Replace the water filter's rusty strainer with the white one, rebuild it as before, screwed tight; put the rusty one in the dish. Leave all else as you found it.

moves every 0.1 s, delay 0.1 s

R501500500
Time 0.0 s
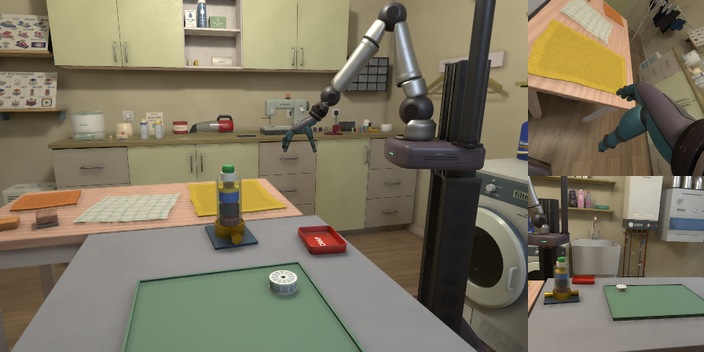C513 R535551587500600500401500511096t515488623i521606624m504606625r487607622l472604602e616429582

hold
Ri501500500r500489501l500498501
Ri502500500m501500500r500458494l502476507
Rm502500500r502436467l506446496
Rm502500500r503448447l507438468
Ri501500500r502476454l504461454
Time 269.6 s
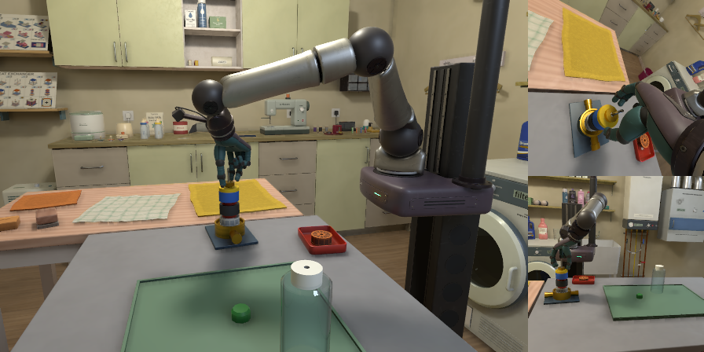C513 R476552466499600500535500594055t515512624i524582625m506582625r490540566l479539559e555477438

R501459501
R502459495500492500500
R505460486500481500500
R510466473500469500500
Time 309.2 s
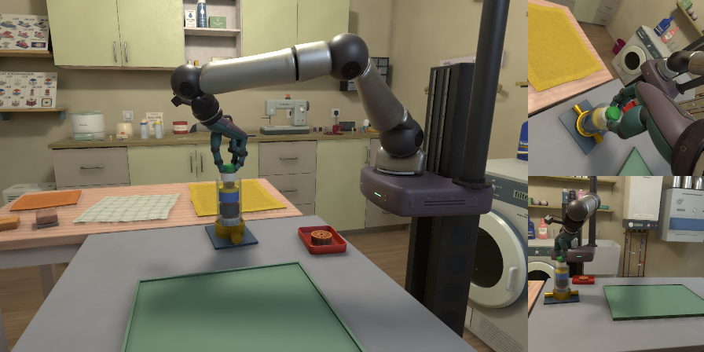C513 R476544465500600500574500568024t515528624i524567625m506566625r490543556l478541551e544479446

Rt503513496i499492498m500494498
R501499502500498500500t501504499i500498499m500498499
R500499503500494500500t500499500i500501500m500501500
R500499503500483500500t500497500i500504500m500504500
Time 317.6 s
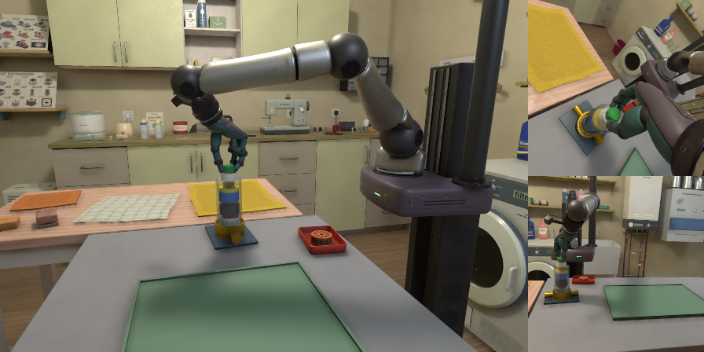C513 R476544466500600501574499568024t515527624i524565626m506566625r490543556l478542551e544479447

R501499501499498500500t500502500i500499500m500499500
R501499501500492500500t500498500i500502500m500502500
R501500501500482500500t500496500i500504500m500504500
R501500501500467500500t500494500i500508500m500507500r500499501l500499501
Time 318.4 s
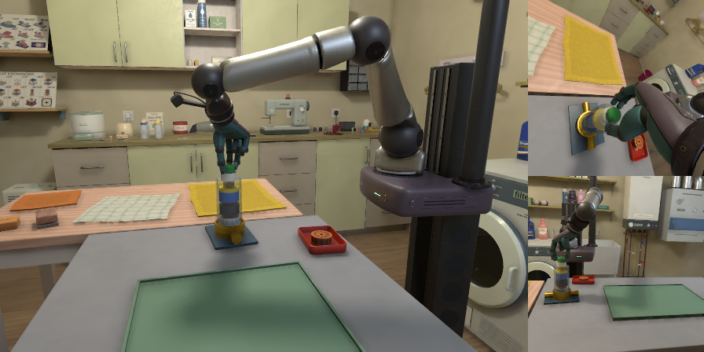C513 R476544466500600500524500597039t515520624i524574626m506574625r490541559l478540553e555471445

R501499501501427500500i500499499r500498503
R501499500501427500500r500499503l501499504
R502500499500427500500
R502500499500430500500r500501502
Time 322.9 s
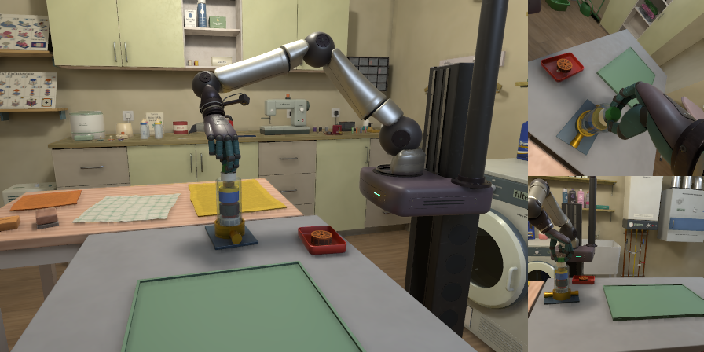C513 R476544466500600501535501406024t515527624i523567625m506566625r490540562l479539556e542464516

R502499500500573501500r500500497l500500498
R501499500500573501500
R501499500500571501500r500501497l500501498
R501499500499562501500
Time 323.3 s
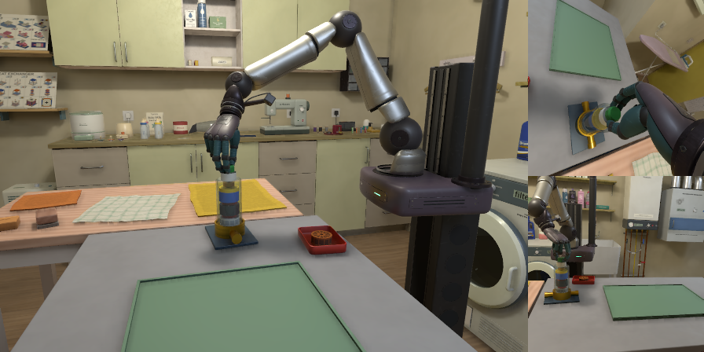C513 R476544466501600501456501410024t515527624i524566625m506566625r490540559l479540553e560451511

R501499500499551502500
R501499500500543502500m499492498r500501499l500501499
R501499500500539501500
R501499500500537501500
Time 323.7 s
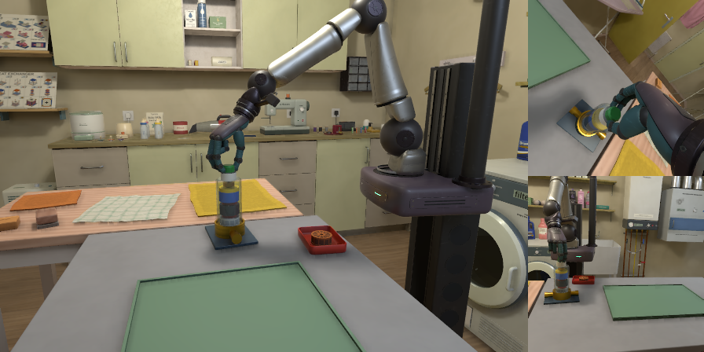C513 R476544466501600500411501454024t515527624i524566625m506566624r490541557l478541552e571445498

R501499500500536501500i499492498r499501499
R501499500501535501500
R501499500501537501500
R501499500501542500500
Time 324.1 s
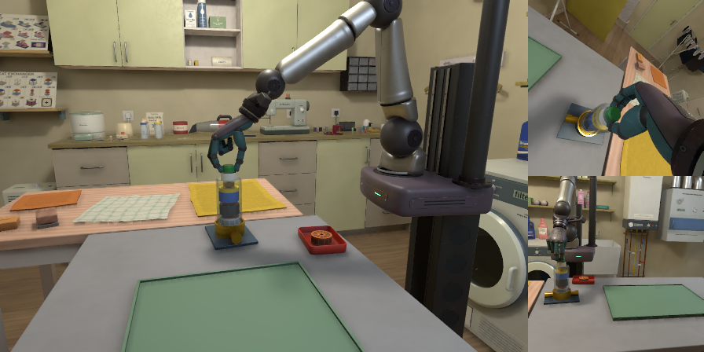C513 R476544466501600499400501494024t515527624i524566625m506565625r490542556l478542551e576444485

R500499500501548501500
R500499500501556501500e498519439
R500499500501563501500
R500499501501568501500
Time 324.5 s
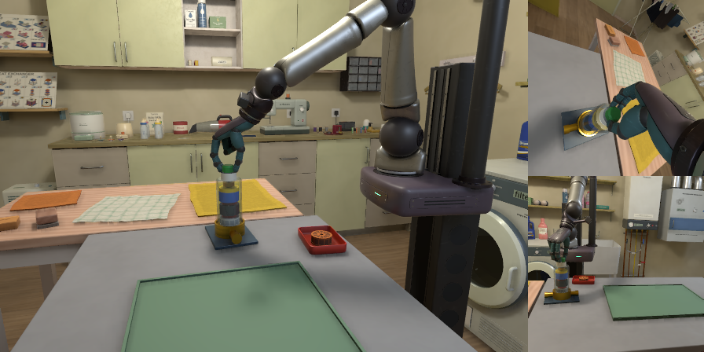C513 R476544466501600499410501543024t515527624i524566625m506565625r490542556l478542551e577447469

R500499501501571501500
R500499501501572500500
R500499500501572500500
R500499500501572499500
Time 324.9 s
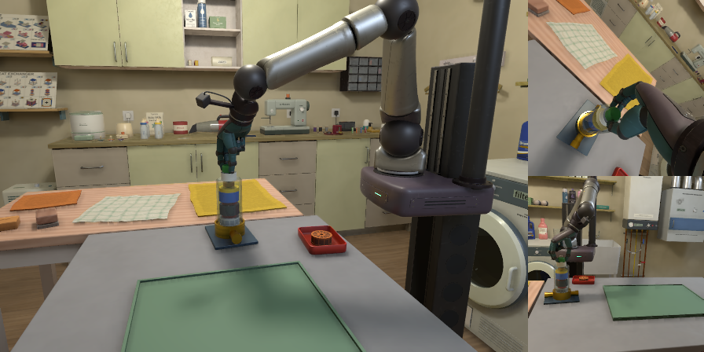C513 R476544466499600499466500594024t514527624i524566625m506565625r490542556l478542551e570458450

R501499501500572499500
R501499501500567499500
R501499501500557499500t505519494m500493497r500501499
R501499501500541499500
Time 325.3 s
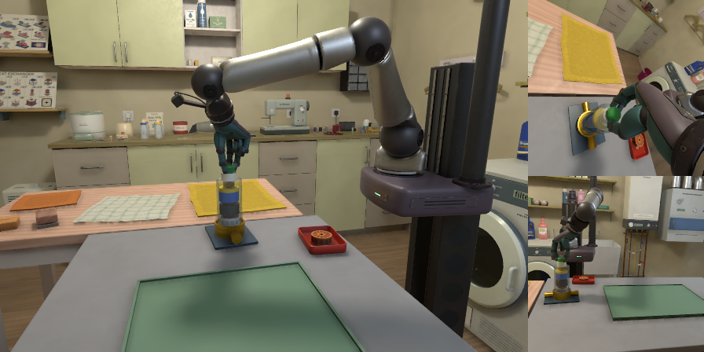C513 R476544466499600500544500590024t514527624i524566625m506565625r490542556l478542551e553473444

R501499501500524499500
hold
hold
hold
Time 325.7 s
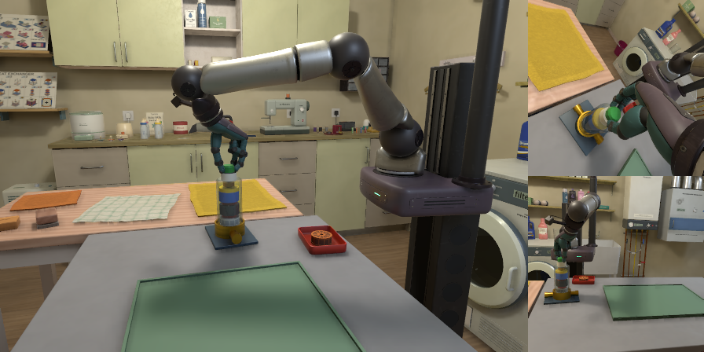C513 R476544466500600501573500569024t515528624i524567625m506566625r490543556l478542551e545479446

hold
R501499502500499500500t503514496i499493498m500494498
R501499502500496500500t501505499i500498499m500498499
R501499502500485500500t500499500i500501500m500501500
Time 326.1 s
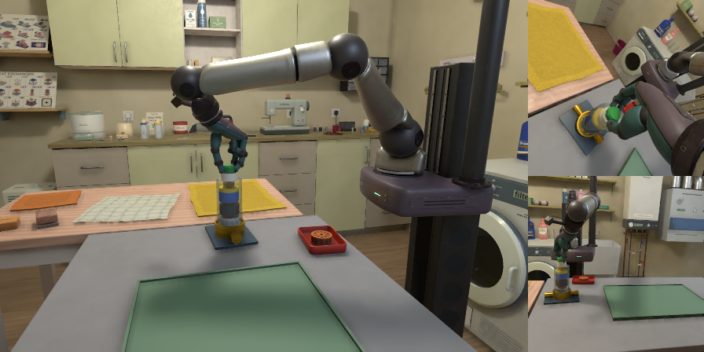C513 R476544466500600501573499569024t515527624i524567625m506566625r490543556l478542551e544479446

R501499502500472500500t500497500i500503500m500503500
R501499501500455500500t500495500i500505500m500505500
R501499501500442500500
R501498500500433500500i500502500m500503500
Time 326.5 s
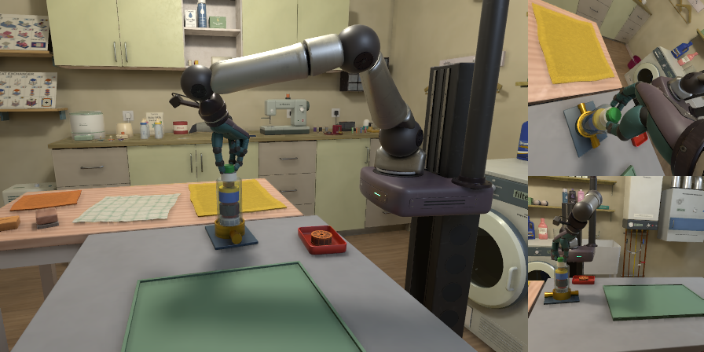C513 R476544466500600500546500589032t515523624i524571625m505569625r490543556l478542551e550475445

R502498500500429500500i500501500m500502500r500499504l500499502
R502499500501427500500m501502500r500499503l501498505
R502500500501427500500t500499500r500498507l500499504
R502500499501427500500r500499504
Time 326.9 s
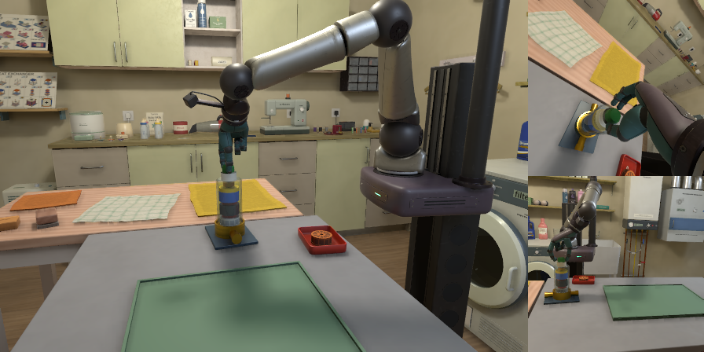C513 R476544466500600500470500595036t515521624i524572625m506572625r490542559l478540554e567461448

R502500499500428500500l500500502
R502499499500434501500r500500502
R502499500499440501500r500500502
R502499500499446501500r500500502l500500502
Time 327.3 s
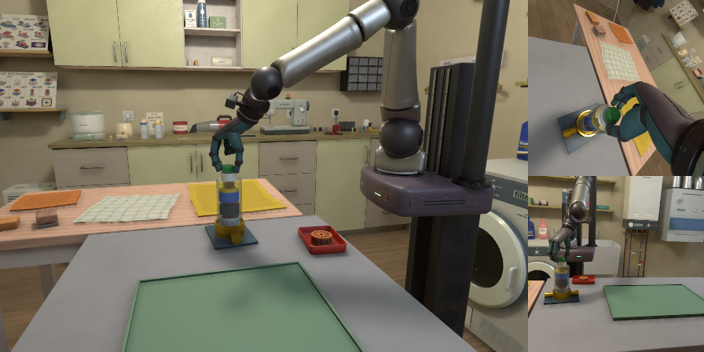C513 R476545466501600500412501547037t515521624i524572625m506573625r490541563l478540557e577449464

R501498501500453501500r500500502
R500497501500459502500r500500502
R500497501500463502500l501500501
R500497501499464501500
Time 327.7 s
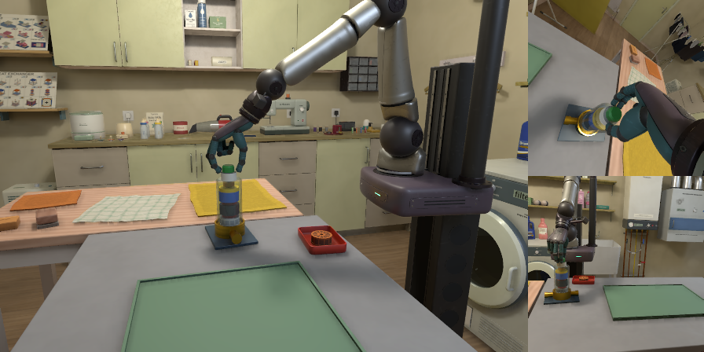C513 R476545466501600501400501495037t515521624i524572625m506573625r490540565l478540558e576445481

R501497502499463501500
R501497502499462500500l500499501
R500497501499460501500
R500498500499454500500
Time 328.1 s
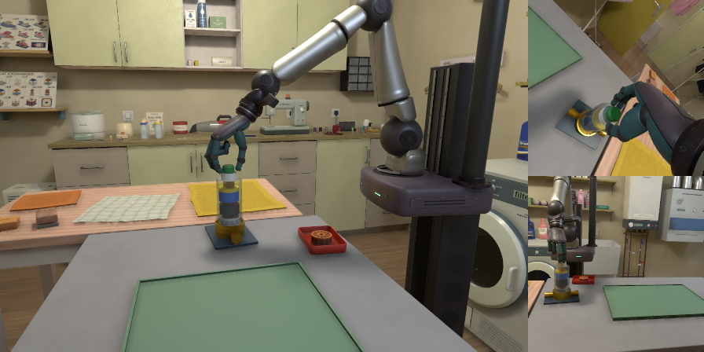C513 R476545466501600501410501456037t515521624i524572625m506573625r490540566l478539559e572445495

R500498500499444500500
R501498501499436500500l501500500
R501498501498430500500
R501498502498428500500
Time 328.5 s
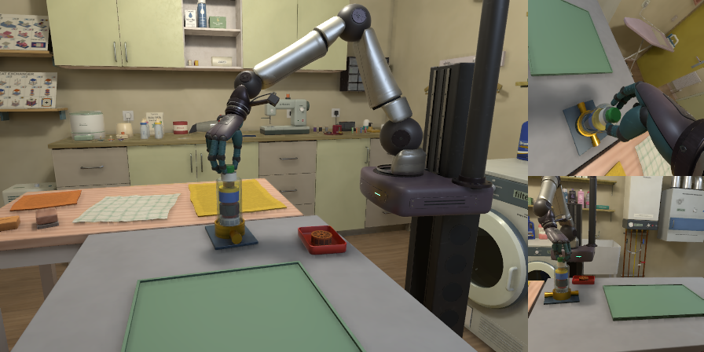C513 R476544466500600502453502412037t515521624i524572625m506573625r490540566l479539560e563449508

R501499502499427500500
R501500502500428500500
R501501502500428499500
R501501502501428499500
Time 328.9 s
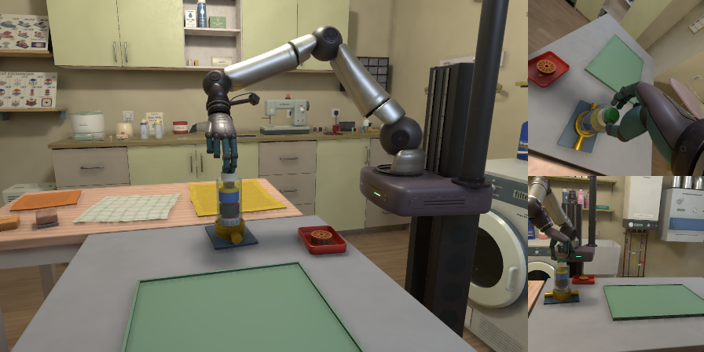C513 R476544465499600500532500405037t515521624i524572625m506573625r490541566l479539560e546462516

R501501502501427499500
R501501501502433499500
R501501501502442499500
R502500500502458499500
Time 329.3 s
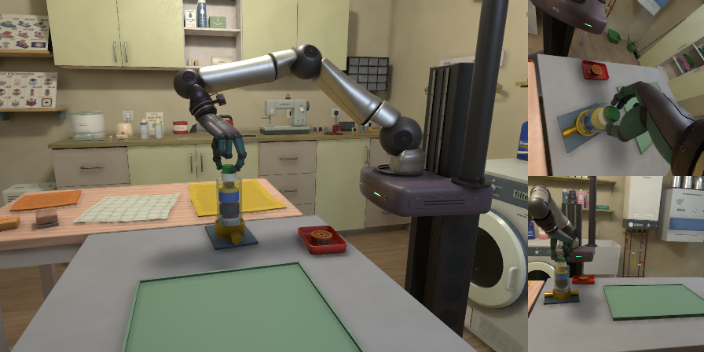C513 R476544466499600499589501455037t515521624i524572625m506573625r490541566l479539560e530475510

hold
R502500500502489499500
R501500501
hold
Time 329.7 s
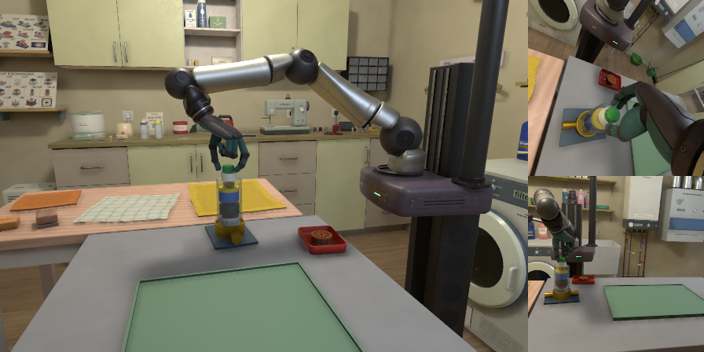C513 R476544466500600500598500482037t515521624i524572625m506573625r490541566l479539560e526479504

hold
R501499501500501500500t500504500i500497500m500496500
hold
R501499501500503500500i500497500m500496500
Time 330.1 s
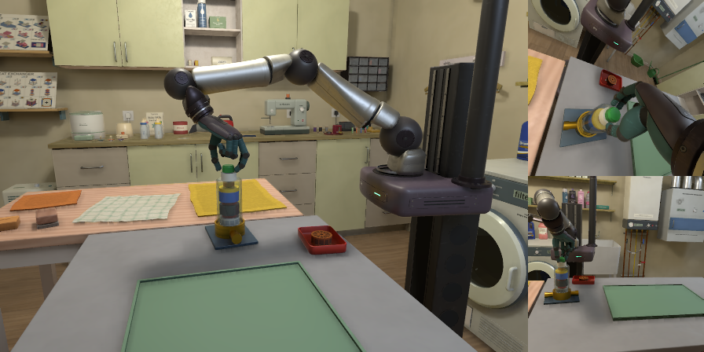C513 R476544466500600500598500483034t515522624i524571625m506571625r490541566l479539560e526479504

R501500500500506501500t500503500i500497500m500496500
R501500500500516501500t500503500i500497500m500496500
R502499501500529500500t500498500i500497500m500496500
R501499501500545500500i500497500m500501500e518482521
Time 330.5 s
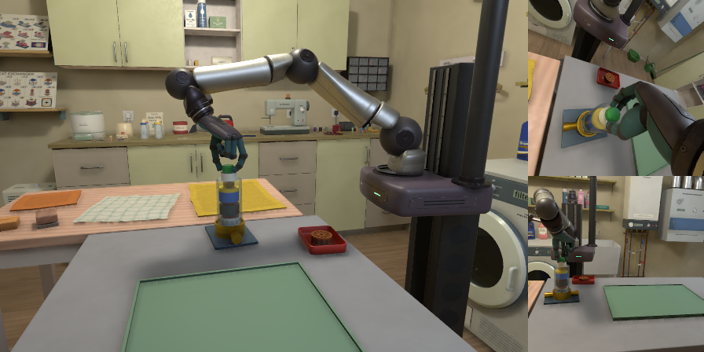C513 R476544466500600501596501472028t515524624i524568625m506567625r490541566l479539560e527479505

R501499501499558500500t501504499i499500500m500499499
R500499501499567501500t501513498i499497499m499495498r500500498l500500498
R500499501499571500500t502520495i499493498m499491497r500500497
R501499501499572500500t502519495i499491498m499491497l501500497
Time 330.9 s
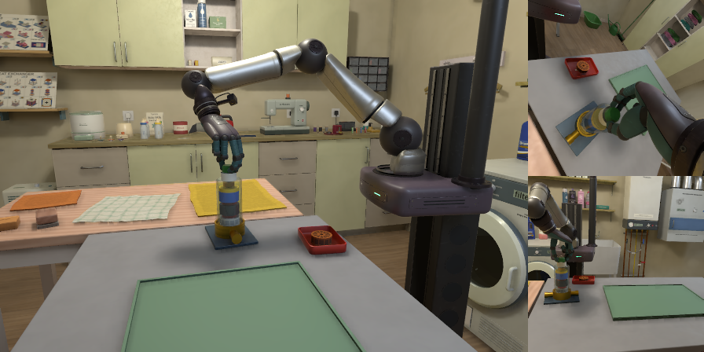C513 R476544466500600501561501421025t514526624i523567625m506566625r490540565l479539559e534471513

R502499501499572500500t503518495i499490497m500491497r500500497l501501497
R502499501499572501500r500500497
R502499501500572501500l500500498
R502499501500572501500t504519495i499492498m500493498r500500497l500500498
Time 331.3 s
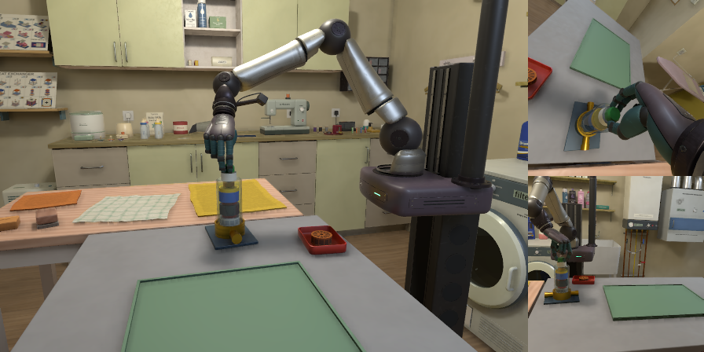C513 R476544466500600501485501401023t513527624i524566625m506565624r490540561l479540555e551457515

R502499501500571501500
R502499501500562501500r500501497l500501498
R502499500500551501500
R502499500500543501500
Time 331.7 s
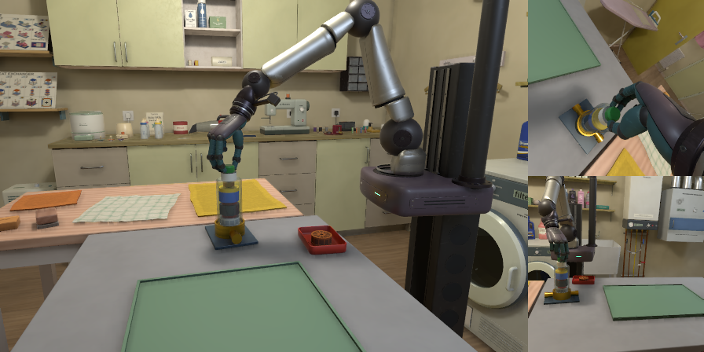C513 R476544466501600501421501439023t513528624i524566625m506565625r490541558l479540553e567447504

R502499500500539501500i498490497m500492497r500501498l500501498
R502499499500537501500
R501500499500535501500
R501499499500535501500t504518495r499501499
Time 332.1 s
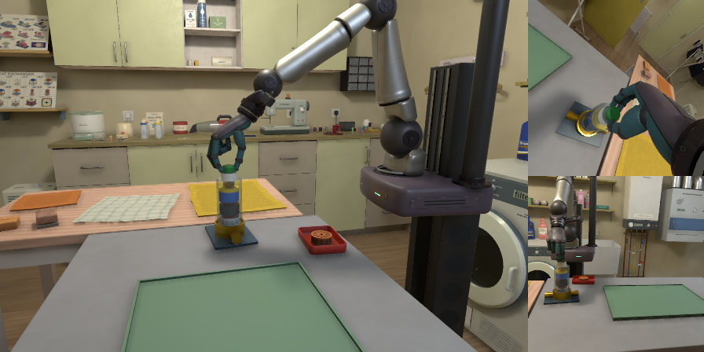C513 R476544466501600500402501480023t514528624i524566625m506565625r490542556l478541551e574444491

R501499499501536501500
R501500499501542500500
R501499499502548500500e504513444
R501499500502555501500
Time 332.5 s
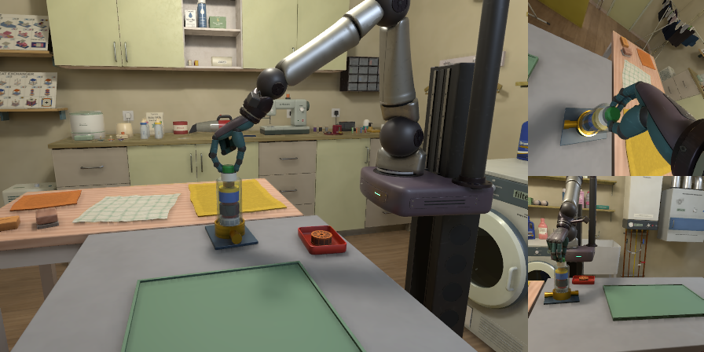C513 R476544466501600499403501522023t514528624i524566625m506565625r490542556l478541551e577445478

R500499500502562501500
R500499500502568501500
R500499500502571500500
R500499500501572500500
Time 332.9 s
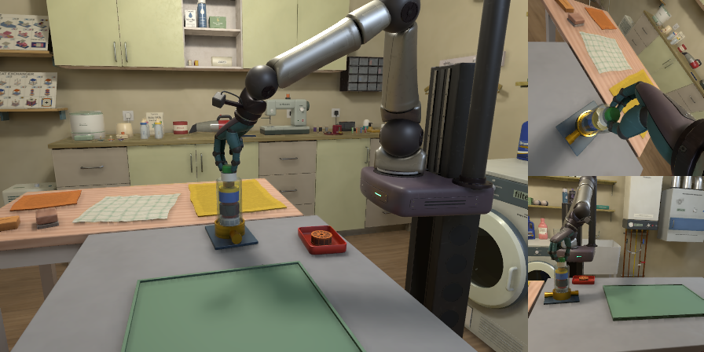C513 R476544466500600499440501580023t514527624i524566625m506564625r490542556l478541551e575452459

R500499500501572500500t505519495r500501500
R500499500501572500500
R500499500501571499500
R500499500500566499500
